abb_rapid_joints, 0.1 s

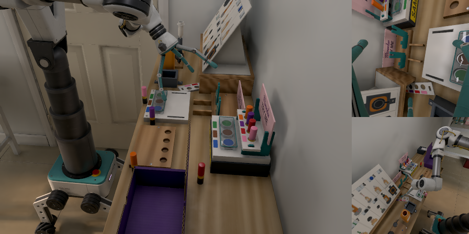R joints 95 19 -125 126 43 -90 -35, 544 -31 941, 61 -21 -76, -68 36 -64, 175, tips 0 -124 183, 107 62 182, -108 62 182. Torso joints 416. Base. Camera 572 -964 1486, -8 79 -61, 99 10 1
MoveAbsJ [95.4,18.5,-124.9,126.4,42.9,-89.6,-34.9], vmax, fine, tool0;
g_MoveTo 174.9;
Set_thumb [0.0,-124.4,182.8];
Set_index [106.9,62.1,182.4];
Set_middle [-108.1,62.3,182.2];
Set_torso [416.1];
Set_base [0.0,0.0,0.0];

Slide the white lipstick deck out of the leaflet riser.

MoveAbsJ [95.0,14.0,-130.1,124.1,35.6,-93.0,-35.4], vmax, fine, tool0;
g_MoveTo 174.7;
Set_thumb [0.0,-124.5,182.7];
Set_index [107.4,62.5,182.0];
Set_middle [-107.3,62.4,181.8];
Set_base [0.1,0.0,0.0];
